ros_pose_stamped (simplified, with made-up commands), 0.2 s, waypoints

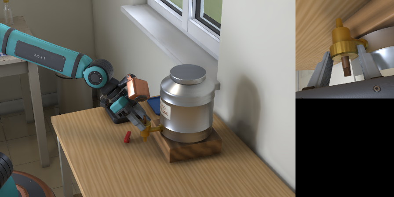R 678 -125 964, 67 -19 -72, 28 96 1, 42. Camera 767 -1520 1843, -5 87 -49, 100 5 -1
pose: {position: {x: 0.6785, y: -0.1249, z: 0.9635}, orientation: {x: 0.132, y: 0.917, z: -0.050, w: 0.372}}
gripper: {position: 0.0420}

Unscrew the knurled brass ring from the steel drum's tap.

pose: {position: {x: 0.6804, y: -0.1263, z: 0.9656}, orientation: {x: 0.011, y: 0.925, z: -0.006, w: 0.379}}
gripper: {position: 0.0323}
